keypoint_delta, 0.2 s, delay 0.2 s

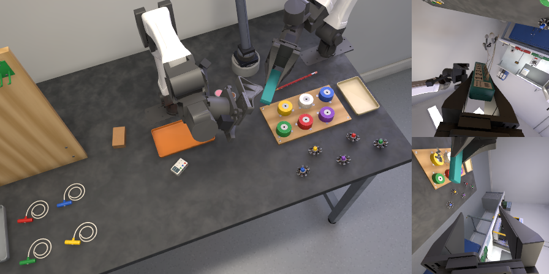R 69 764 543, 88 43 17, 40 -90 18, 75. L 140 868 669, -37 10 -92, 92 17 -35, 29. Camera 1863, -5 87 50, 100 6 0

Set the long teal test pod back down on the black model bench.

R500500500500500500500500500 L475489491502493501531464485
